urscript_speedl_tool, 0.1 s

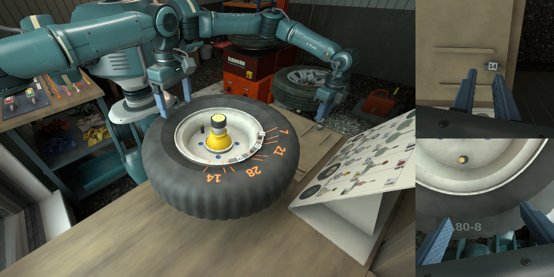R -105 286 480, 0 100 0, -57 0 -82, 90. L 414 448 617, -1 100 0, 87 1 49, 22. Base. Camera 526, -4 66 75, 100 6 0

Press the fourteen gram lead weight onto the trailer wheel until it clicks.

speedl(in_tool([0.000, 0.000, 0.000, 0.00, 0.00, 0.00]), a=5) # right
rq_move(45) # right
speedl(in_tool([0.010, 0.018, 0.012, -0.03, -0.03, -0.12]), a=5) # left
rq_move(203) # left
set_base([0.000, 0.000, 0.00])
